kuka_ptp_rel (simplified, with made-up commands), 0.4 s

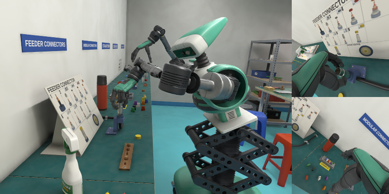R joints 148 81 -73 121 -84 101 -140, 465 -305 988, -1 1 -100, 100 0 -1, 96, tips 15 -12 123, 21 106 124, 4 106 125, -13 107 122, -28 104 102. L joints 127 36 -91 114 65 -106 109, 576 110 798, 2 1 -100, -80 -60 -3, 30, tips 15 -24 124, 24 -69 125, 6 -70 125, -9 -40 65, -22 -39 59. Torso joints 46. Camera 519 1041 1075, -7 -97 -24, -100 6 5

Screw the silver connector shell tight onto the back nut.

R: PTP_REL {A1 -0.05, A2 0.10, A3 -0.03, A4 -0.04, A5 -0.01, A6 -0.07, A7 -0.12}
L: PTP_REL {A1 0.06, A2 0.02, A3 -0.06, A4 0.08, A5 -0.17, A6 0.24, A7 -0.85}
L: GRIP(27.4)
L: SET_thumb({thumb_x 0.3, thumb_y -2.3, thumb_z 0.0})
L: SET_index({index_x -0.5, index_y 1.1, index_z 0.0})
L: SET_middle({middle_x 0.0, middle_y 3.6, middle_z 0.0})
